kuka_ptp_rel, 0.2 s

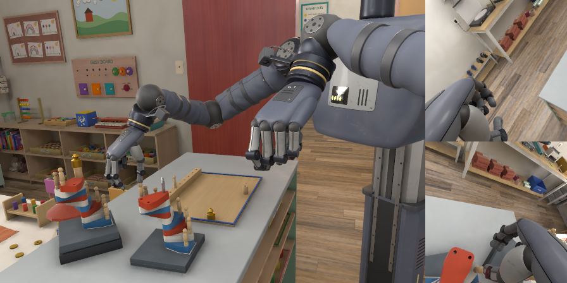R joints 35 50 -27 104 47 -82 26, 555 -318 224, -10 0 -100, 99 4 -10, 31, tips 16 23 125, 23 69 125, 6 70 126, -10 40 66, -22 39 60. L joints 84 38 -73 131 57 -108 92, 450 117 354, 0 -1 -100, -98 -18 0, 9, tips 18 -30 106, 18 -64 107, 7 -44 74, -10 -40 66, -22 -39 59. Torso joints 795. Base. Camera 782 494 541, -49 -83 -26, -85 52 -5

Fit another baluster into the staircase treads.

R: PTP_REL {A1 -0.47, A2 -0.21, A3 -0.17, A4 -0.75, A5 -0.33, A6 0.93, A7 -0.35}
R: GRIP(27.8)
R: SET_thumb({thumb_x -0.4, thumb_y 1.0, thumb_z -0.3})
L: PTP_REL {A1 0.01, A2 -0.16, A3 -0.07, A4 -0.26, A5 -0.05, A6 0.04, A7 -0.10}
L: GRIP(9.4)
